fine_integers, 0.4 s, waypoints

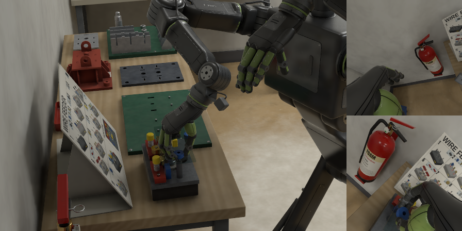R 473 -24 995, -1 0 -100, 96 -27 -1, 17, tips 16 32 123, 23 62 124, 7 65 125, -10 40 62, -21 39 56. L 403 212 1278, 0 0 -100, -100 0 0, 96, tips 15 12 123, 21 -106 124, 4 -106 125, -13 -107 122, -28 -104 102. Base. Camera 1109 1028 1766, -45 -76 -47, -85 53 -4
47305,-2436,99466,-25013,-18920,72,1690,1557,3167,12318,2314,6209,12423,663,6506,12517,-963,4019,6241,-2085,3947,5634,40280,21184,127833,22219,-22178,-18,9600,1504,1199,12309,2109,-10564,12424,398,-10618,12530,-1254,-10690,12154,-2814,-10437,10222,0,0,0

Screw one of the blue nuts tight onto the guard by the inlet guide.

47529,-2506,99493,-30825,-5659,232,215,1646,4832,11754,2230,5664,12257,594,5379,12140,-961,4032,5836,-2084,4005,5336,40297,21223,127818,22213,-22173,-12,9600,1504,1199,12309,2109,-10564,12424,398,-10618,12530,-1254,-10690,12154,-2814,-10437,10222,1,-2,-1
